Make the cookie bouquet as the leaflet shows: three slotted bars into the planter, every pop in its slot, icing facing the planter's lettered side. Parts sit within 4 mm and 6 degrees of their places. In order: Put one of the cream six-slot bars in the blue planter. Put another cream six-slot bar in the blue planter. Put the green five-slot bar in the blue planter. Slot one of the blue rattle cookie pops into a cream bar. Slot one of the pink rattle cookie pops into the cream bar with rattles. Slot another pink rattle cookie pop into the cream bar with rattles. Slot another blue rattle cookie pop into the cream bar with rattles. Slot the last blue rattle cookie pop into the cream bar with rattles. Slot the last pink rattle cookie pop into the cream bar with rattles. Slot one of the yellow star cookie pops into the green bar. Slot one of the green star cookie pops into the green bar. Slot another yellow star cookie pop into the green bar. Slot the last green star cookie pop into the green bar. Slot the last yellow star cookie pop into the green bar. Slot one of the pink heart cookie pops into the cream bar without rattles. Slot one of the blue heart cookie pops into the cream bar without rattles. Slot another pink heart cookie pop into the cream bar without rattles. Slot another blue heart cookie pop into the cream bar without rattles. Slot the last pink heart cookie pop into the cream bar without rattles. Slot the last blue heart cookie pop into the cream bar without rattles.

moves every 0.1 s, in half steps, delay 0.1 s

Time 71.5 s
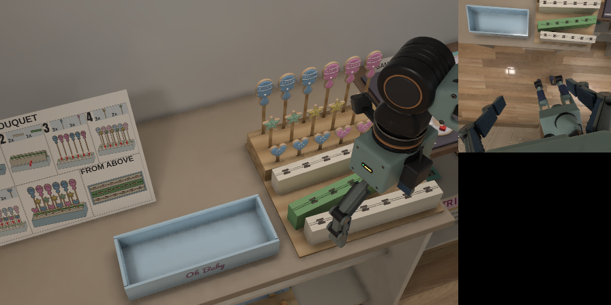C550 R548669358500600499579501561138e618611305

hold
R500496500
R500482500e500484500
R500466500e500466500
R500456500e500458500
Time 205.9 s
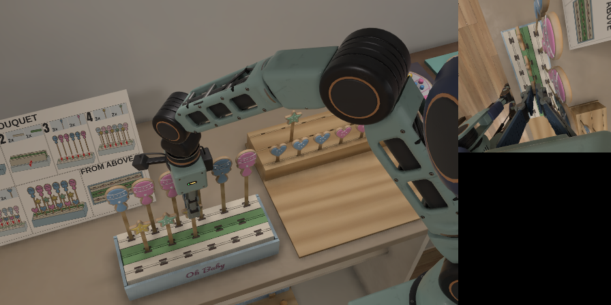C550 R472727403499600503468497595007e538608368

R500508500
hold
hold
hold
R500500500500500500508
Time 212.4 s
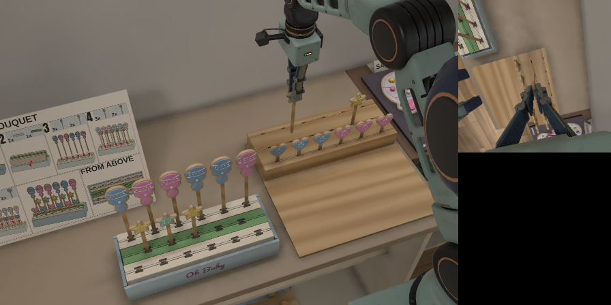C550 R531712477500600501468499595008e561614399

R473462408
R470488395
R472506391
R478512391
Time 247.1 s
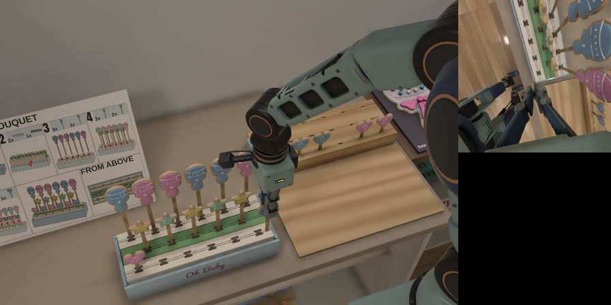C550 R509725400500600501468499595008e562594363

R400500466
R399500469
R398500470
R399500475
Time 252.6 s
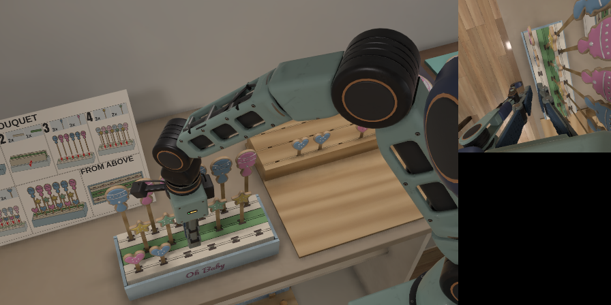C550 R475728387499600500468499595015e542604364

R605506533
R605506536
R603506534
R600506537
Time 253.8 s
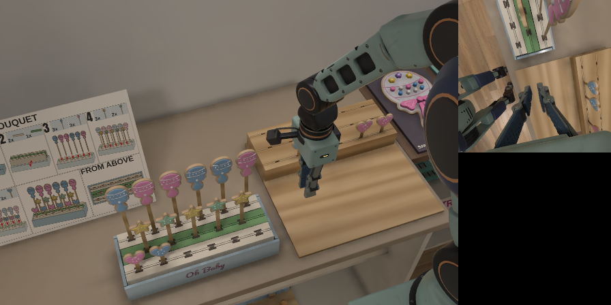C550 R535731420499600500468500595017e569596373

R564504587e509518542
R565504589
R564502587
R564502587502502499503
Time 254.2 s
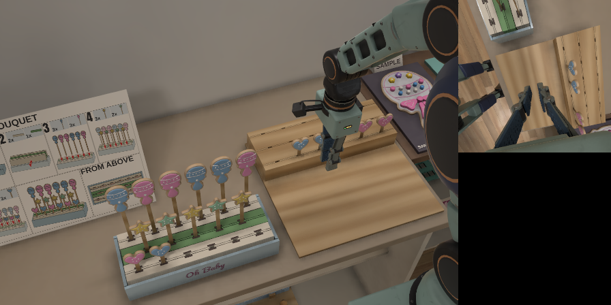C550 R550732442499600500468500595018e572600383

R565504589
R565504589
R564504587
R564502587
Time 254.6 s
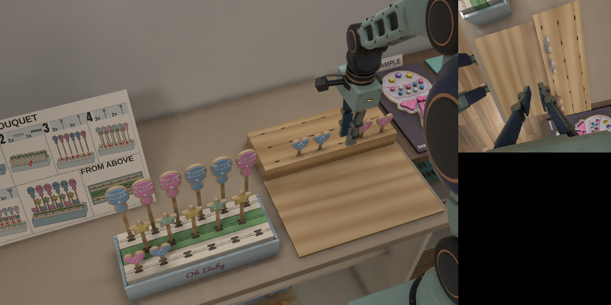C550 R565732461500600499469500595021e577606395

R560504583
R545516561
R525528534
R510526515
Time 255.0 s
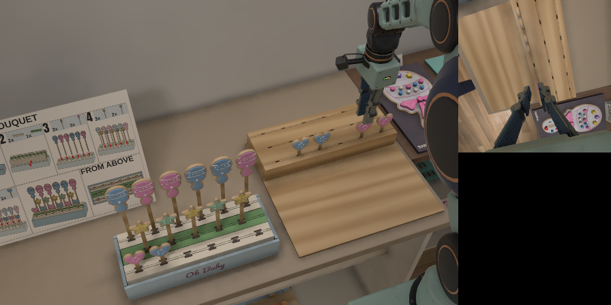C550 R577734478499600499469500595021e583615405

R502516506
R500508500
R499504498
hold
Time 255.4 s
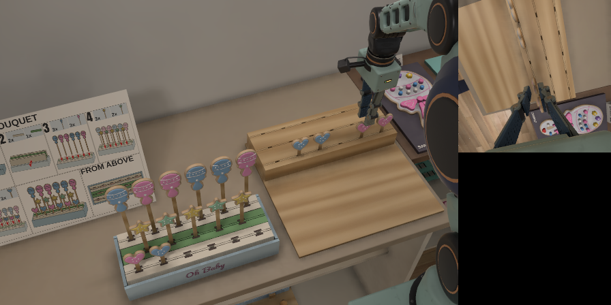C550 R579738480500600500469500595021e583618408

hold
hold
R500512503
R499524506500500500496
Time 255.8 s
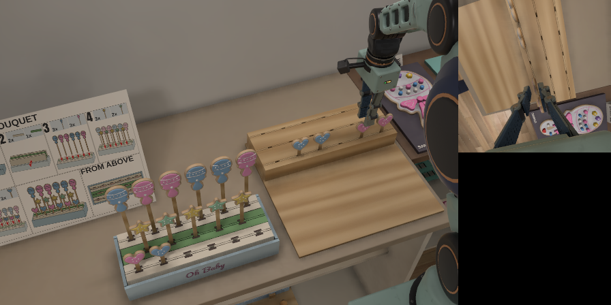C550 R578739480500600500469500595021e583618408

R498534504
R498536501500500500493
R500528500
R500516500
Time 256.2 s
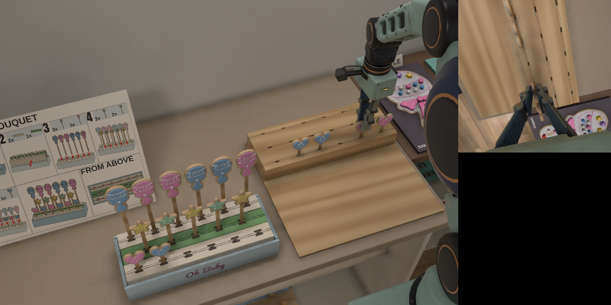C550 R578746481500600500469500595013e583622411

hold
hold
R500500500500500500494
hold
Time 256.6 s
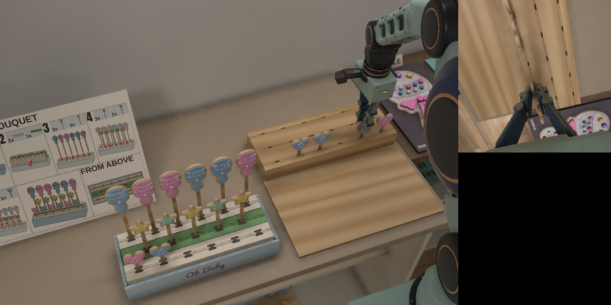C550 R578747481500600500469500595011e583623412

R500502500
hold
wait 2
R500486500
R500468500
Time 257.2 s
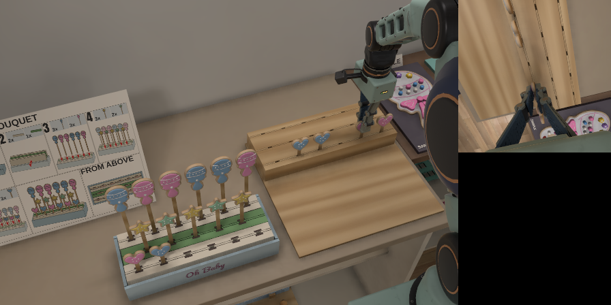C550 R578747481500600500469500595008e583623412

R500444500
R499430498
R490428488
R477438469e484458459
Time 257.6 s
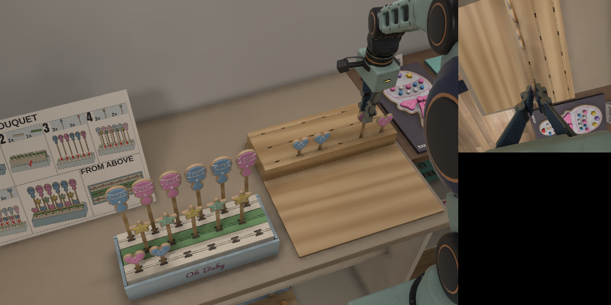C550 R578736481500600500469500595008e584617407

R459460443
R444482422
R437496414
R437498414
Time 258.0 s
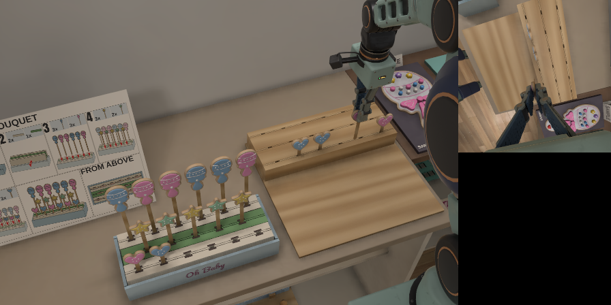C550 R570727469500600501469499595008e579607397

R436498413
R437498414
R439498413
R439498413
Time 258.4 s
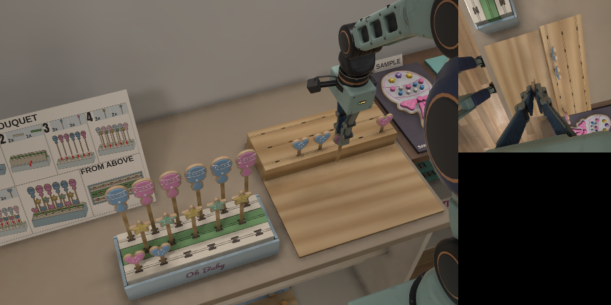C550 R556727450500600501469499595008e575600385

R436498413
R436498413
R437498414
R436498416
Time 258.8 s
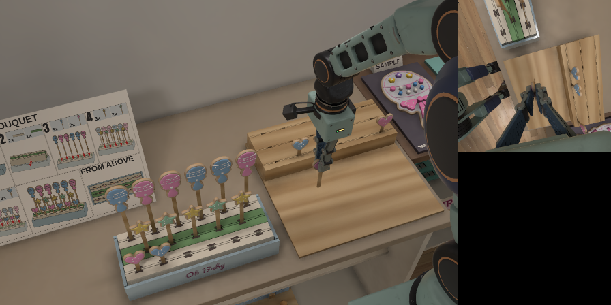C550 R542726430500600501469500595008e572595374

R432498414498498501500
R430498418
R425498427
R418500435
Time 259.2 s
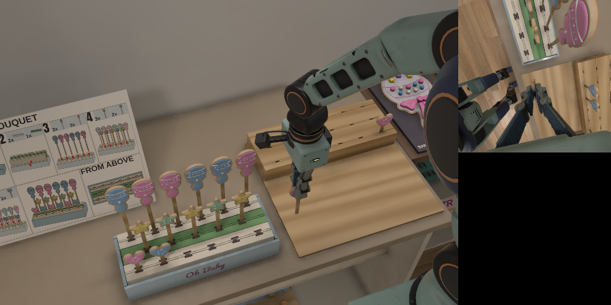C550 R527726411500600501468499595008e569593365

R407500444
R402500451
R402500459
R398500467
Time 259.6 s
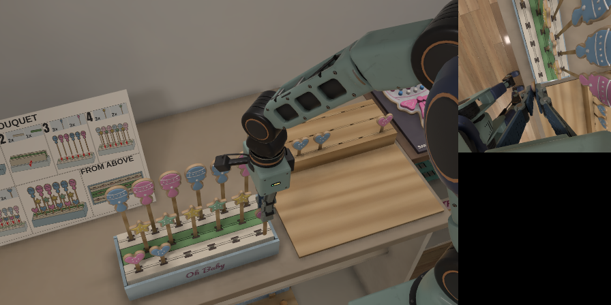C550 R508726398501600500468500595008e561595364

R393500471e442526501
R394500476
R393500487
R401502499
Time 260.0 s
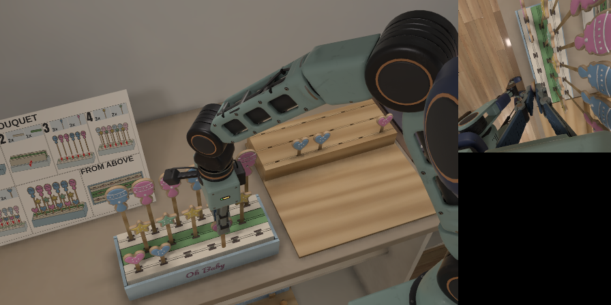C550 R485725391501600500468500595008e548601365

R427516503
R457526502
R483524501
R496516501
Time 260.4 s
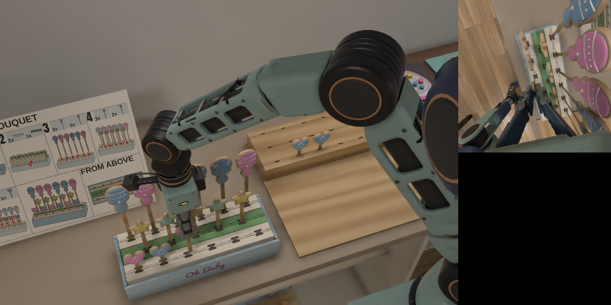C550 R468729391501600500468501595008e537609368

R501508502
R501502502
R500502500501500502500
hold
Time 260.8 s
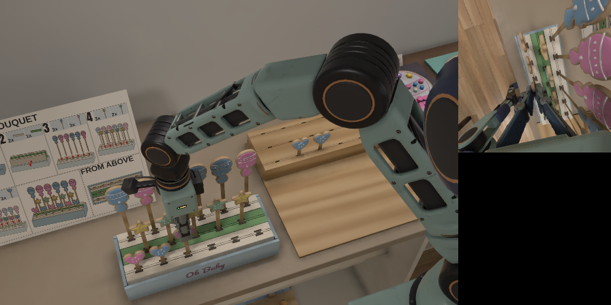C550 R468731391500600500468500595008e536610368

hold
hold
hold
R497502500
R496506501
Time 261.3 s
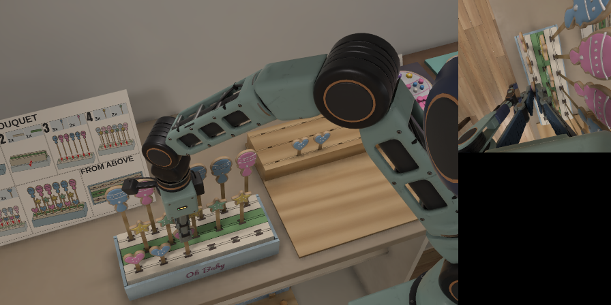C550 R468731391500600500468500595008e536609368

R498510501
R500510500
R500510500
R500510500
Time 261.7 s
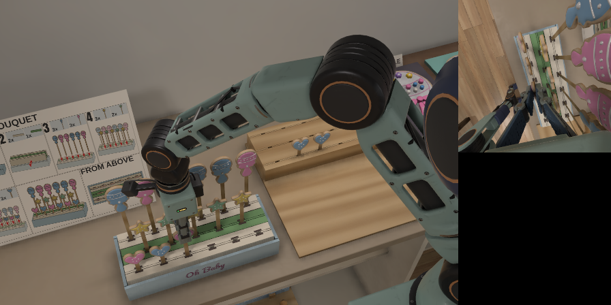C550 R467733391500600500468500595008e535610369

R500512500
R500512500
R500510500
R500510500
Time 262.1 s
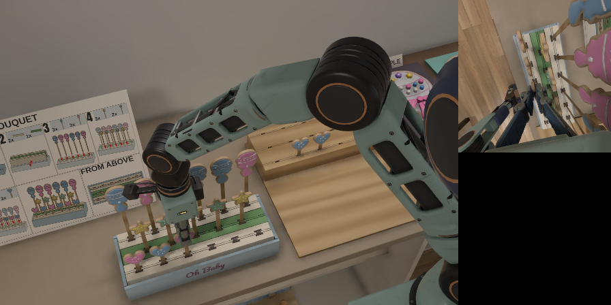C550 R467735391500600500468500595008e534611369

R500510500
R500510500
R500510500
R500510500
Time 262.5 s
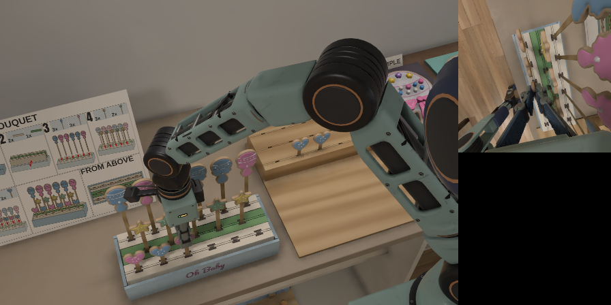C550 R467738391500600500468500595008e533612369

R500510500
R500510500
R500510500
R500508500
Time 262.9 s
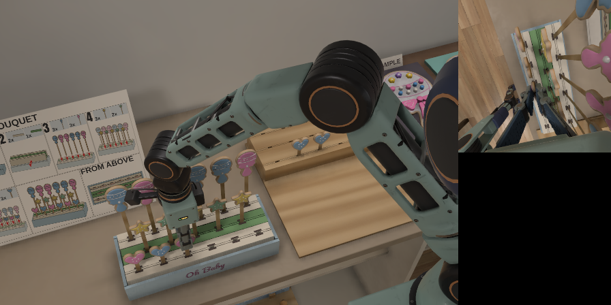C550 R467740391500600500468500595008e532613370

hold
R500500500
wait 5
R500500500500500500507
hold
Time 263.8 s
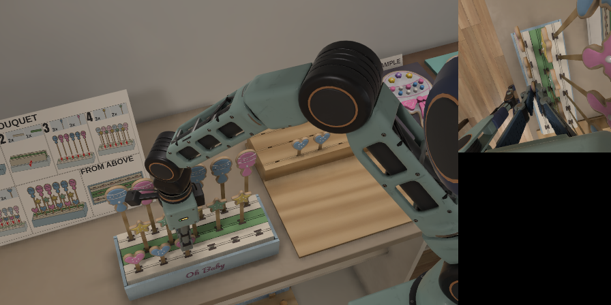C550 R467740391500600500468500595008e532614370

hold
hold
hold
hold
R499490498
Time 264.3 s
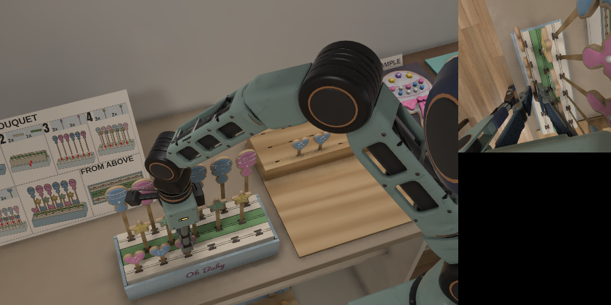C550 R467740391500600500468500595015e532614370

R499480498
R500466500
R506456501
R519452498
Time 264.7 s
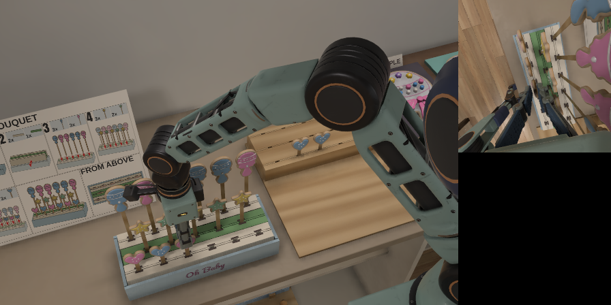C550 R467735391500600500468500595015e533612369

R541456493
R573472494
R599490501
R611502515
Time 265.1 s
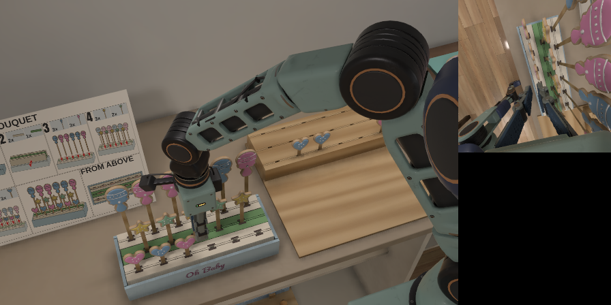C550 R476727390499600501468499595015e543604366

R607506526
R606508532
R605508536
R601508547
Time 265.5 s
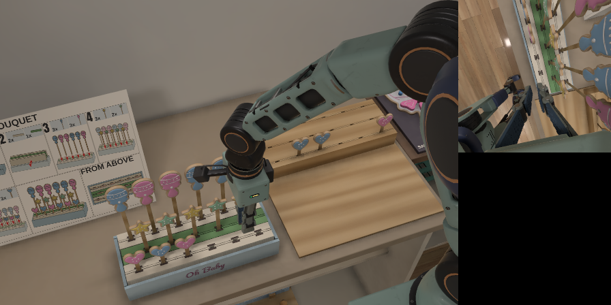C550 R503728396499600501468499595015e556597365

R591508557
R577510574
R562508591500500497503
R543506599
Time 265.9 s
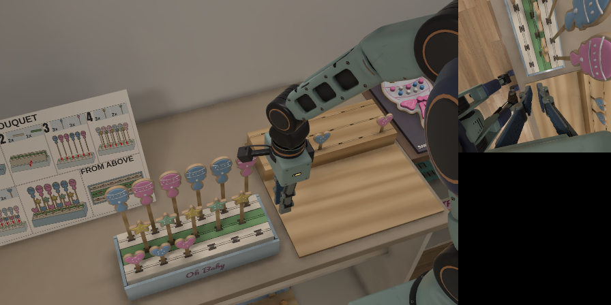C550 R522730411499600500468499595015e565595369

R531506604
R525504606
R525504609
R525506609e495534556
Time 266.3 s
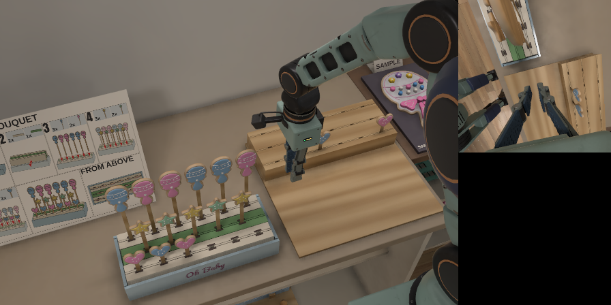C550 R529731434500600500468500595018e566600380

R524506607500500500504
R522504606
R523506600
R517518574
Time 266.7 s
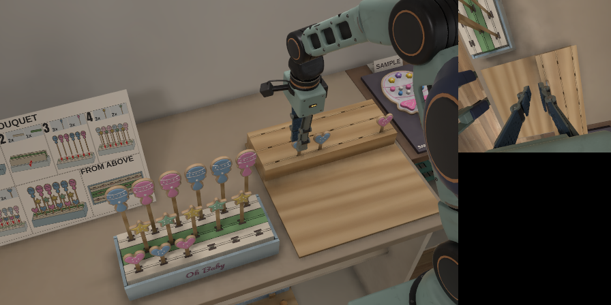C550 R533732455500600499468501595022e565609394

R510528546
R504526520
R499516506
R499508498
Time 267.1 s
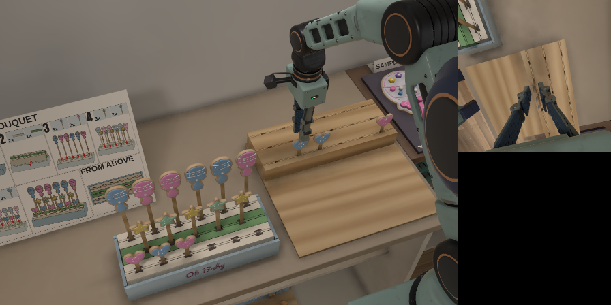C550 R536738467500600499468501595022e566616402

R499504498
hold
hold
hold
R500512497
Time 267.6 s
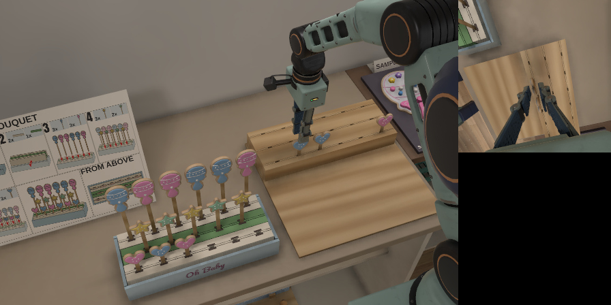C550 R536738467500600500468500595022e565616402

R502526496502500499495
R500534497
R499536498500500500494
R500528500
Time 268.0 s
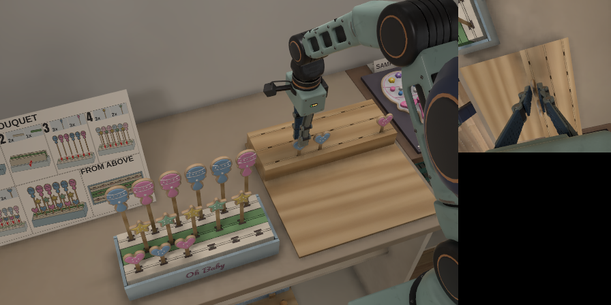C550 R536743466500600500468500595017e564618404

R501516502500500500494
R500506500
R500502500
hold
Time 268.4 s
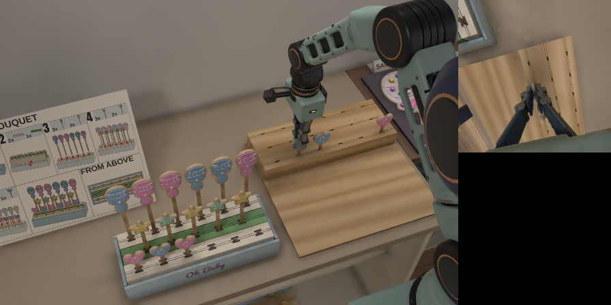C550 R536747466500600500468500595008e564620405

hold
R500488500
R500468500
R500444500
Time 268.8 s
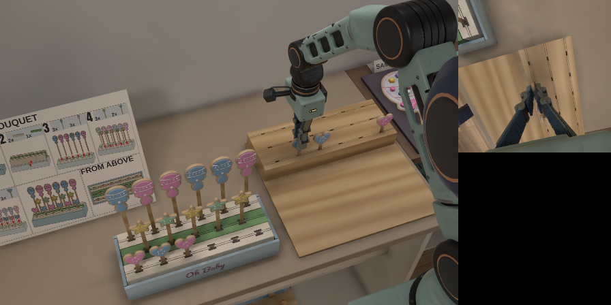C550 R536745466500600500468500595008e564619405

R500430497
R496430483
R492436462
R484460430
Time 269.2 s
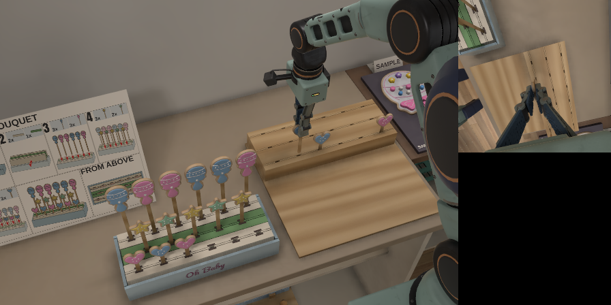C550 R535731464500600500468500595008e566612399

R477482405
R476494395
R476496395
R476498395
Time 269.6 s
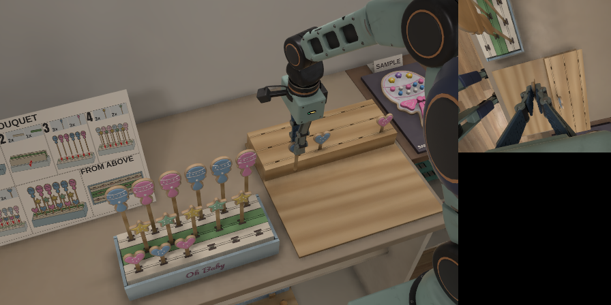C550 R531727446500600501468499595008e567602386

R476496393
R476496393
R475496397498500501500
R463498398
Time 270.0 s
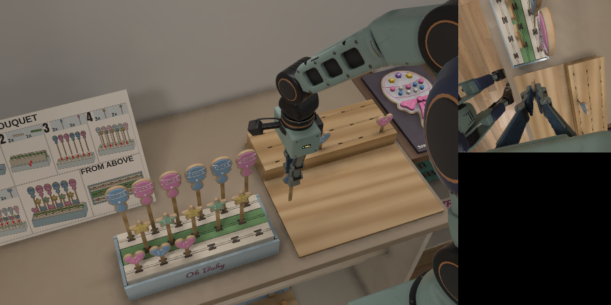C550 R525726419500600501468499595008e567596372

R448498405
R431498425
R412498443
R399500462e446518503
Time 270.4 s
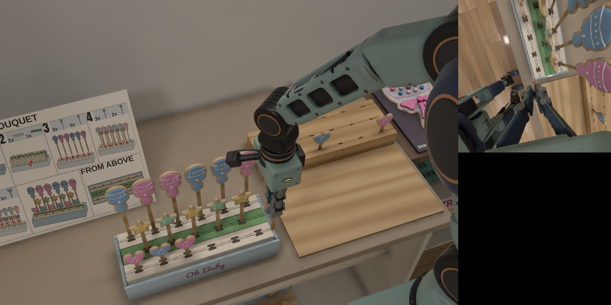C550 R513725400500600501468499595008e566593364

R393502474
R392500485
R398502496
R427516503
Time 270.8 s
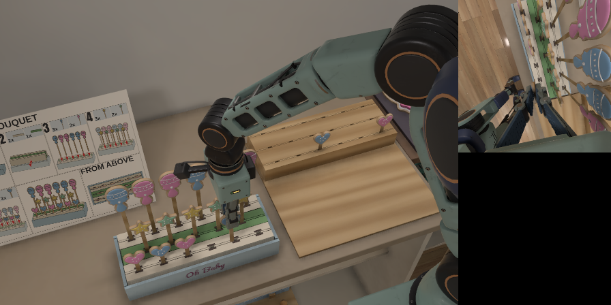C550 R490725395501600500468500595008e553599366

R454526504
R481524502
R496516501
R500508500
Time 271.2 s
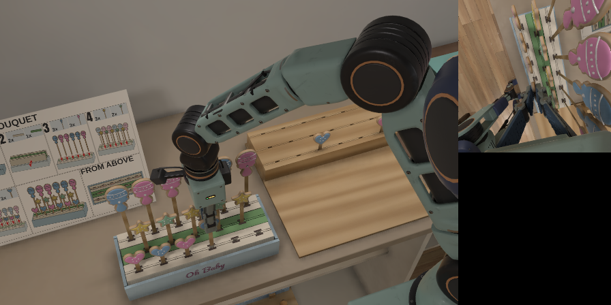C550 R481730396501600500468500595008e544604369

R500504500
hold
hold
hold
R498500501
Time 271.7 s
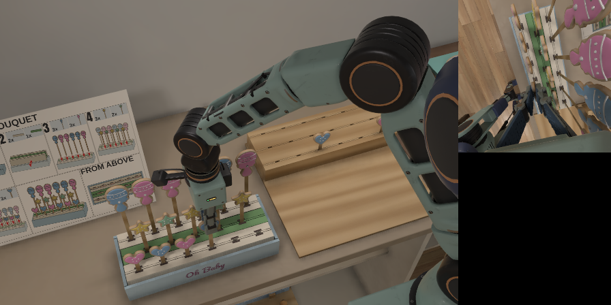C550 R481731396500600500468500595008e544605370

R498504501
R500506503
R500508503
R500510500
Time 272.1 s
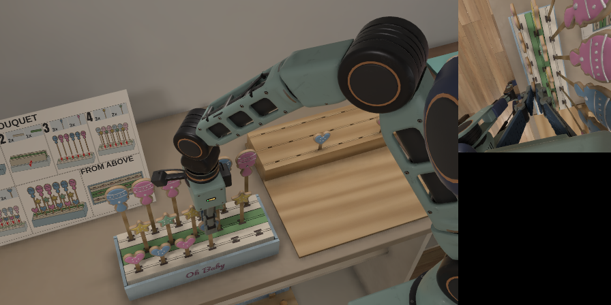C550 R481732396500600500468500595008e543605370

R499512498
R500510500
R500510500
R500510500
